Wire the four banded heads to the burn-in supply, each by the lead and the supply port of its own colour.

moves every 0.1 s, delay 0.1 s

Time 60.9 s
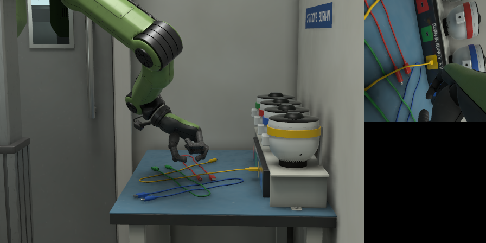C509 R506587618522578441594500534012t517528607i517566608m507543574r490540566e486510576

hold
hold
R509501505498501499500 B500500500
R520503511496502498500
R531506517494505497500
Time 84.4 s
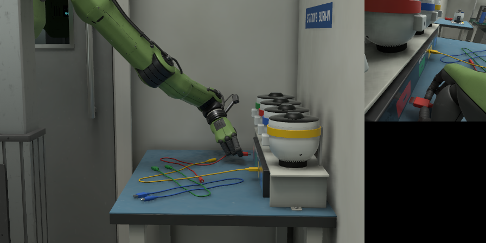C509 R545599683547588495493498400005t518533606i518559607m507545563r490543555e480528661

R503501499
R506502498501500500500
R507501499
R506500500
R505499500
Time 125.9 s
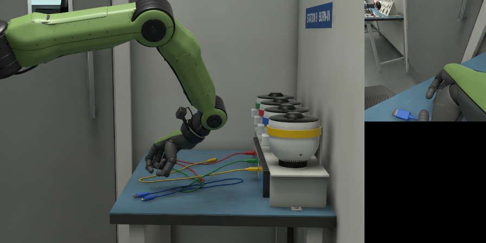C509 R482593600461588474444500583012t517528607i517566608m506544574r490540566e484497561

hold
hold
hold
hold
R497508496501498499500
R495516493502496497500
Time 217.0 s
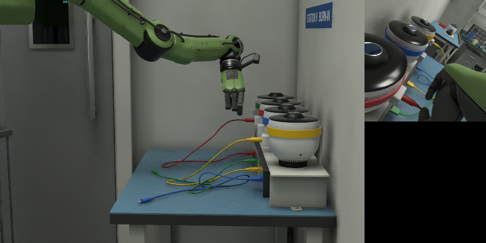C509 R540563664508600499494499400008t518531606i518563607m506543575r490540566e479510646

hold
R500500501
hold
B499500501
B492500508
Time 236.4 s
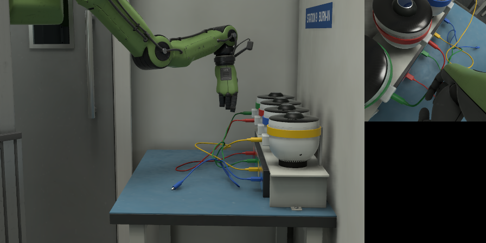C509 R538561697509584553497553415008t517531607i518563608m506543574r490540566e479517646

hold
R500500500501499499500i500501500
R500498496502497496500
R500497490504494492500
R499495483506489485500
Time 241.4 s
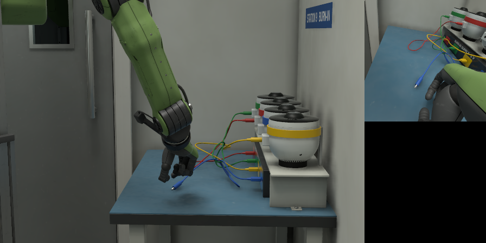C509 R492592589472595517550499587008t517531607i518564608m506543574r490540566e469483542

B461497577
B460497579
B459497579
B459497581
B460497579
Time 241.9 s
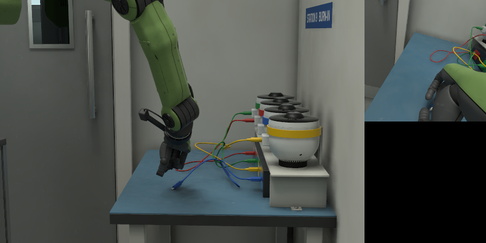C509 R486592603469595509523498597008t517531607i518564608m506543574r490540566e478483551

B461497576
B463497572
B466497566
B469498559
B473498550
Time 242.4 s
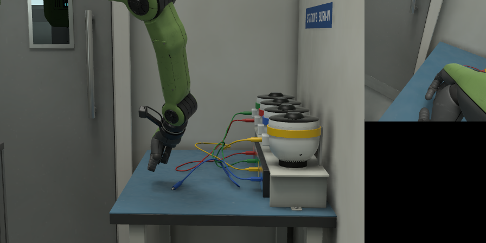C509 R477592615468595500495498600008t517531607i518564608m506543574r490540566e483483563

B478498542
R500500500 B483499534
R500500500 B488499523
B493499513
R500500499 B497499508
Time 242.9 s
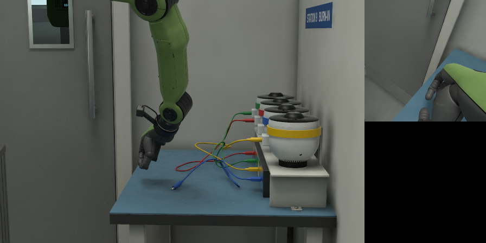C509 R472592620468595495480498598008t517531607i518564608m506543574r490540566e485483569

B500499511
B501499517
R500499501 B500499517
hold
hold
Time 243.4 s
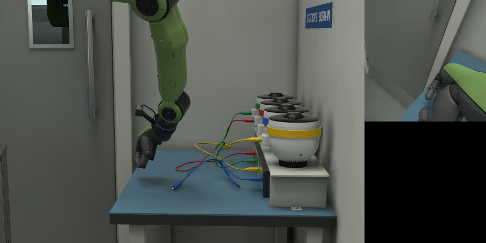C509 R469592623469595494476498597008t517531607i518564608m506543574r490540566e485483573

hold
R504493501501496502500 B500500500
R509485502501492505500
R516477503501488507500
R523471502503486508500
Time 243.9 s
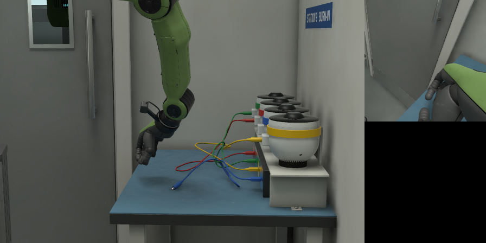C509 R471589624466594492470497595008t517531607i518564608m506543574r490540566e486481576

R531468499504485506500
R537471496506485502500
R538485492509487493500
R536502488512488484500
R529515485513489480500
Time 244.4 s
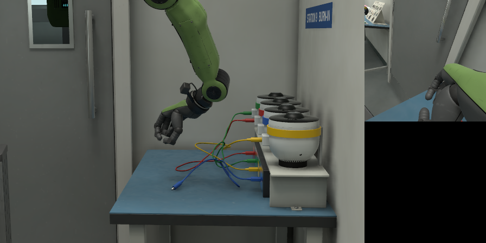C509 R488576623465593492446487583008t517531607i518564608m506543574r490540566e489476585

R521521486513489478500
R514522489511490480500
R510521492509492482500
R507518493507493485500
R505513495505495488500
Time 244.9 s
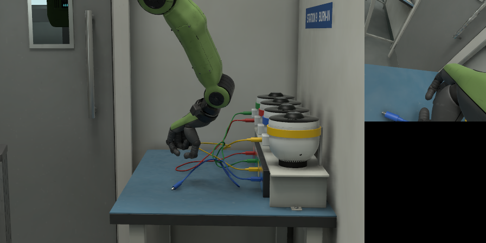C509 R500586617500600510428493569008t517531607i518564608m506543574r490540566e487480579

R503507497503497493500
hold
hold
hold
R499500500
R499501500
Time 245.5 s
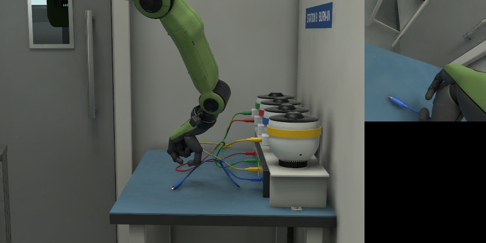C509 R502590616510598515424498565008t517531607i518564608m506543574r490540566e486481576

R497508498502502498500
R495516496503503495500
R495519494504503494500
R495518495505503494500
R497516496504503495500
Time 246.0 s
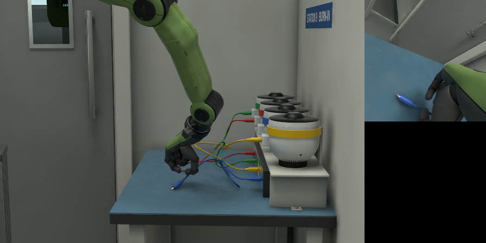C509 R501596615517597519426500568008t517531607i518564608m506543574r490540566e484486572

R498513498503502495500
R500509500502501496500
R500505500502501498500
R500502500
hold
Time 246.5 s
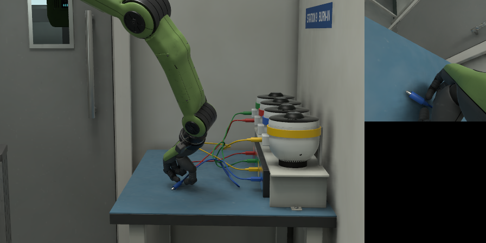C509 R500601614524594524428501570008t517531607i518564608m506543574r490540566e480492568

hold
Rt500504500i500496500
Rt500505500i500495500
Ri500495500
Ri501495500
Ri501495500
Rt500501500i501495500
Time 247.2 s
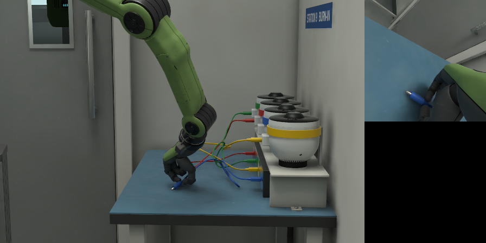C509 R500601614524594524428500570000t517536607i518558608m507543574r490540566e480492568

Rt500502500i500495500
Rt500498500i500499500
Rt501504497i501495497m500500499r500500499
Rt501509495i502490494m500500497r500500497
Rt501513493i502488492
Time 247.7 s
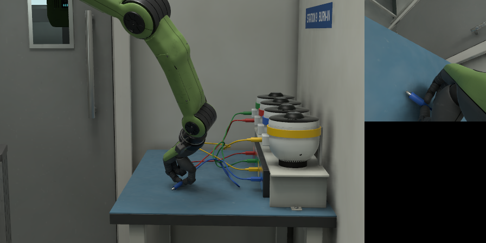C509 R500601614524594524428500570000t517535607i519554608m507543574r490540566e480492568

R500497500499500501500i502489493m500500497r500500497
R500494500498499502500m500500497r500500497
R500490500497498503500m500500497
R500487500496498505500m500500497r500500497
R499484500495498506500t502511494m500500497
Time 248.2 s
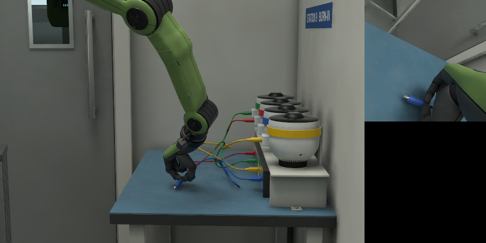C509 R500599614521595522427501569000t517537606i519552607m507544569r490540561e481490569

R500482500495497507500m500500497r500501497
R500482500495497508500
R500483500496498507500m500500497r500501498
R500487500497498506500
R500490500498499504500m500501498r500501499
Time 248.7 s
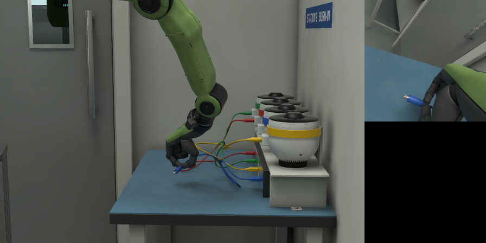C509 R500590614508599514425497566000t517537606i519552607m507544565r490541557e486481575

hold
R500498500499500501500
R500499500500500500500
hold
hold
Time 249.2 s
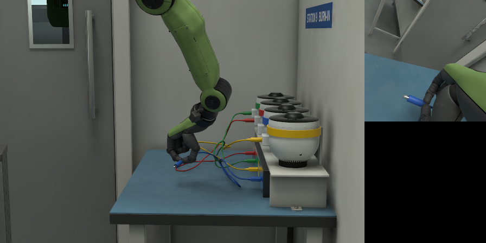C509 R500588614504599511424496565000t517537606i519552607m507545563r490542556e487480577

hold
R498490506499500506500t502513493i502488492r499501500
R496479513499500512500t503514492i503487491
R492466523496499518500t503515492i503486491
R486459531495497522500
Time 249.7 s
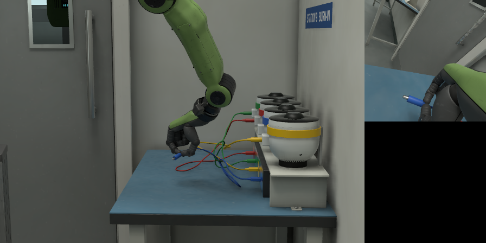C509 R498582617492599510425487565000t517538606i519552607m507545563r489543556e487479579

R477464538498498522500
R470474541503502520500
R469485539507505517500
R472493533509507514500
R477501526508508510500
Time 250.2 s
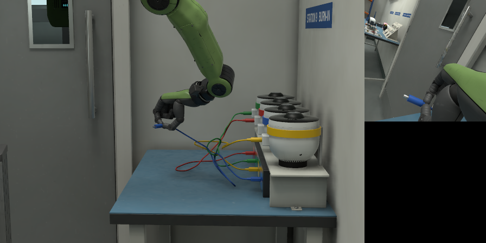C509 R484567637458590513435461565000t517538606i519552608m507545563r489543556e488479588

R482504520507508508500
R489504512
R496502504502502501500
R499500500
hold
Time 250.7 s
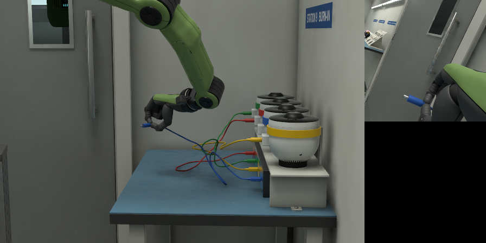C509 R477568645452584524446449567000t517538606i519552608m507545563r489543556e485487585

R500500500500500500500 B501500500
B509500495
B523500485
B538499475
B549499468
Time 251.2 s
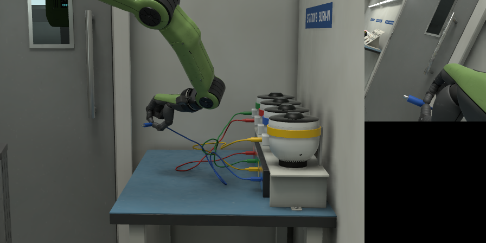C509 R478568647452584526448449568000t517538606i519552608m507545563r489543556e485487587

R500501503 B555498465
B556498464
B550499468
B539499476
B524500484
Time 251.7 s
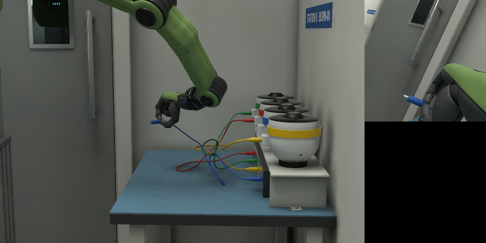C509 R484569661456584531456449574000t517538606i519552608m507545563r489543556e483487600

R499499498 B509500492
B500500489
B498500475
B499500459
R501500500 B500500446
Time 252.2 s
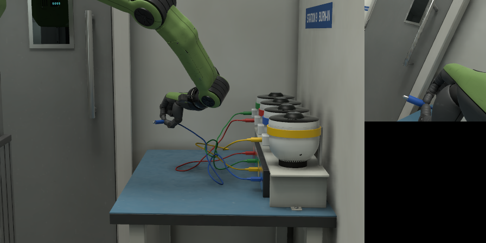C509 R487568657458584534461449577000t517538606i519552608m507545563r489543556e482487599

R501500500 B500500437
R500500499 B501500430
B500500428
R499500499 B500500428
B500500434
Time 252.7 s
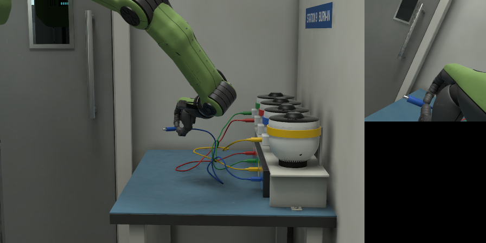C509 R496568625468584544481449584000t517538606i519552608m507545563r489543556e478487571

B500500442
B500500453
B500500467
R500500502 B500500482
hold
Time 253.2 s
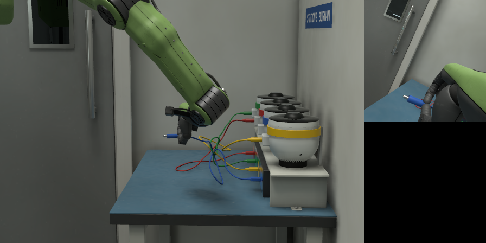C509 R498569601476584549497449586000t517538606i519552608m507545563r489543556e469487549

R500499502
hold
hold
hold
R507500512496503503500
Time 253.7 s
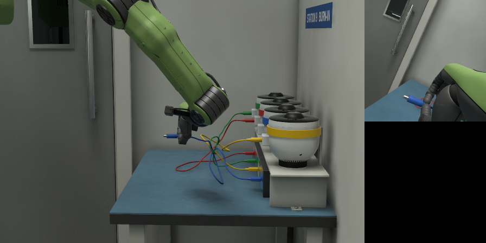C509 R498568601476584549497449586000t517538606i519552608m507545563r489543556e469487548

R514500525491508506500
R522500538487513509500
R526500545485519509500
R527501545486523508500
R525501541488526506500
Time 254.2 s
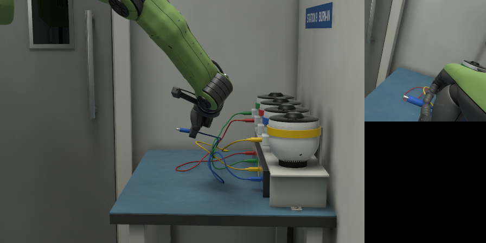C509 R507569618474589537523469592000t517538606i519552608m507545563r489543556e474482552

R523501536491528505500
R521500531493529503500
R519499527495530502500
R517498522498530501500
R515498517500531500500
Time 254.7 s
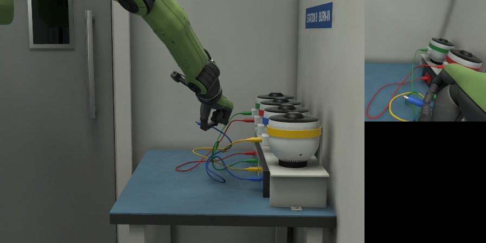C509 R519568635485593535569484571000t517538606i519552608m507545563r489543556e478480556

R513497513501532500500
R510497509502533501500
R508499506503532501500
R507500503504532501500
R506500501504532502500
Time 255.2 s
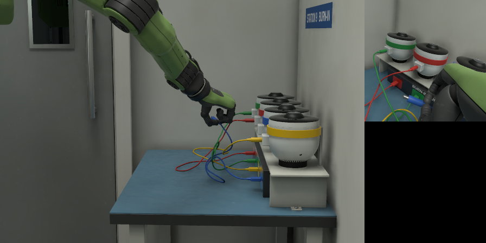C509 R525567640506591541597484520000t517538606i519552608m507545563r489543556e474490556

R506500499503532503500
R506501498503533503500
R506500496502533504500
R506500495500532505500
R506501493499531506500
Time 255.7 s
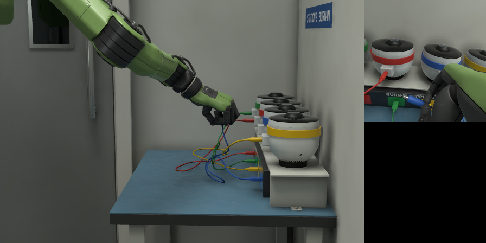C509 R529567639524590536591491460000t517538606i519552608m507545563r489543556e466508564

R506501492499532506500
R507500491497532507500
R507499491496531508500
R506499490496531508500
R506499488495531508500
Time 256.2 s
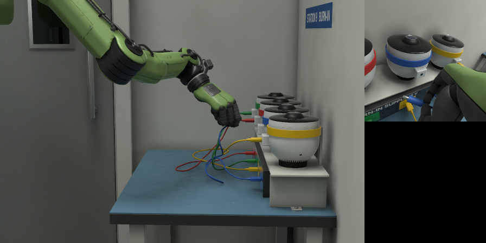C509 R533568635528594517555498417000t517538606i519552608m507545563r489543556e465519583

R505499487495531509500
R503499487495530510500
R500500488495527509500
R499501488495523508500
R498502489496518506500
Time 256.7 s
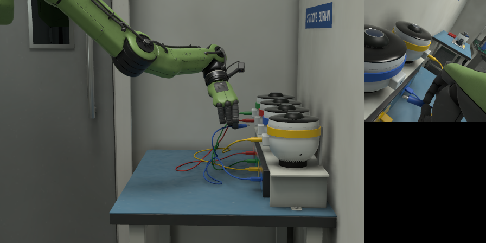C509 R534569628515599495505495400000t517538606i519552608m507545563r489543556e470516605

R497502491497514505500
R497501495498508503500
hold
hold
hold
R506499500501500500500
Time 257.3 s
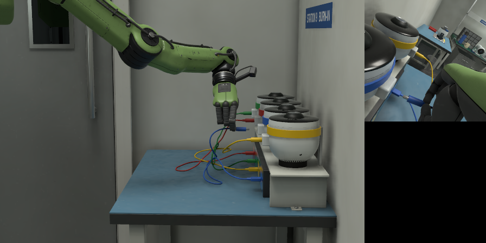C509 R533569625508599490488491401000t517538606i519552608m507545563r489543556e473512613

R512499500502501500500
R512499499503501500500
R509500499
R507499499
R505499500501500499500
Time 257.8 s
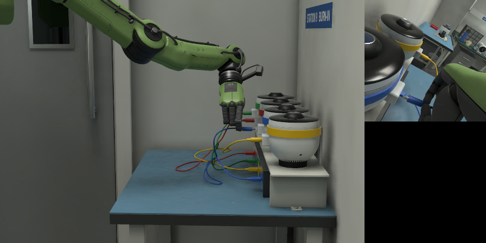C509 R537569625507599493487494401000t517538606i519552608m507545563r489543556e475508615

R504500501501500499500
R504500501501500500500
R504500501501500500500
R505500501501500500500
R504500501501500500500
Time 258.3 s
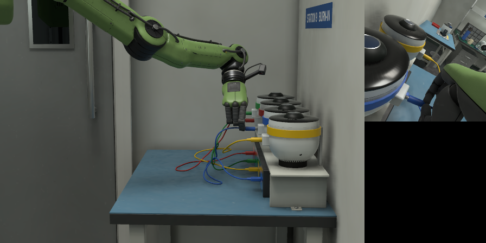C509 R539569625508600495487496401000t517538606i519552608m507545563r489543556e476507616

hold
hold
hold
hold
R505500500501500500500
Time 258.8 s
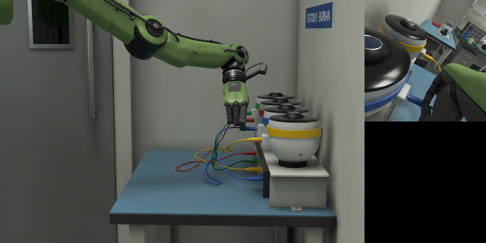C509 R539569625508600496487497401000t517538606i519552608m507545563r489543556e477506617

R507500501502500500500
R508499501
R509498501502499499500
R509499500
R509499500502500500500t503515491i503485489
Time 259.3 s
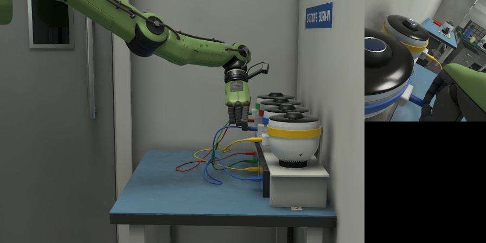C509 R541569626508600498487499401000t516538606i519552608m507545563r489543556e477505618

R509498500
R508498500
hold
hold
R508498500501499499500
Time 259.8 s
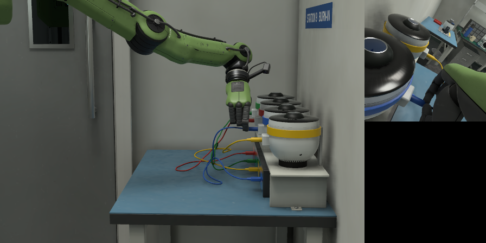C509 R541569625507600499486500401000t515539606i519553609m507545563r489543556e478503619

hold
R507498500
R505498501500500500500
R502498501499500500500
R500498501
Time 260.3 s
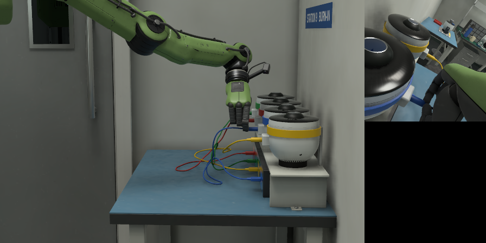C509 R541569625507600498486499401000t516539606i519553609m507545563r489543556e478504619

R499498501499500500500
R499498501
hold
R500499501500499500500
hold
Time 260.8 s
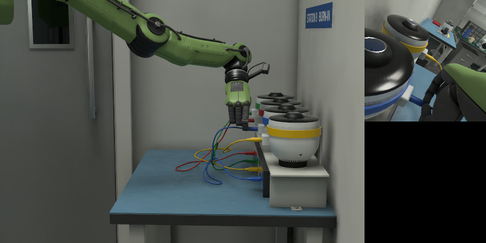C509 R541569625507600497486498401000t516539606i519552608m507545563r489543556e477505618

hold
Ri503485490
Rt502508494i501492494m500500503r501499503
Rt501498500i499503498m500498507r501499505
Rt501493500i498510499m500498508r501497508
Rt500492501i496510500m500499508r500498507
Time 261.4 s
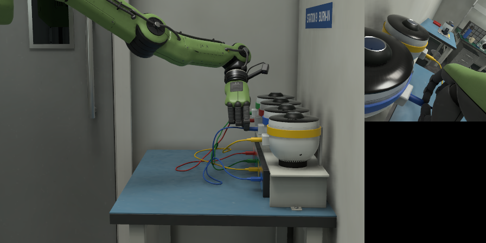C509 R541569626508600497487498401000t517538606i520555607m507543568r490542560e477505618

Ri498508501m500501505
Rt500498500i499502500m500500502
Rm499501501
R499498500i500499500
R498496500499500500500
